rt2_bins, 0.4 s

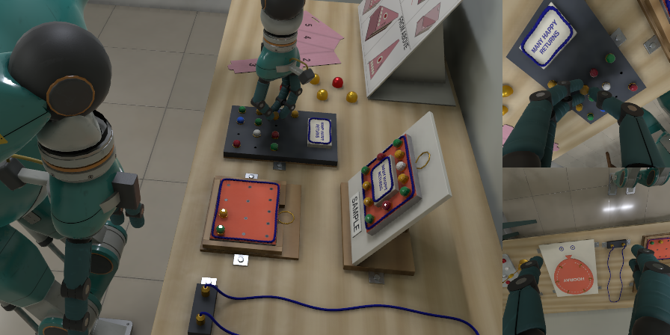R 359 -414 265, 0 0 -100, 0 100 0, 126, tips 0 -75 146, 12 74 147, -12 74 147. L 475 148 61, 0 0 -100, -67 -74 0, 6, tips 0 12 145, 12 -12 147, -12 -10 146. Base. Camera 544 -755 744, -9 73 -68, 99 15 3

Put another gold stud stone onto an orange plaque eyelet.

0 128 128 128 128 128 128 0 128 128 128 128 128 128 128 128 128 111 67 128 128 128 128 248 128 128 128 128 128 128 128 128 128 128 128 128
